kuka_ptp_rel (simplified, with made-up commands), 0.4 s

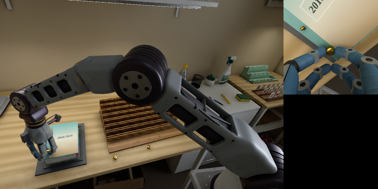R joints 23 54 68 8 58 -170, 955 -256 874, 6 10 -99, -80 61 1, 14, tips 18 -15 146, 18 15 146, -18 7 147, -18 -7 147. Torso joints 387. Base. Camera 693 164 1458, -19 -79 -58, -98 16 10

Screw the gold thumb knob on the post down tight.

PTP_REL {A1 0.09, A2 -0.23, A3 0.58, A4 0.04, A5 -1.36, A6 8.75}
GRIP(0.0)
SET_thumb({thumb_x 0.0, thumb_y 11.3, thumb_z -4.6})
SET_index({index_x 0.0, index_y -14.9, index_z -6.8})
SET_middle({middle_x 0.0, middle_y -15.1, middle_z -7.6})
SET_ring({ring_x 0.0, ring_y 15.4, ring_z -7.7})
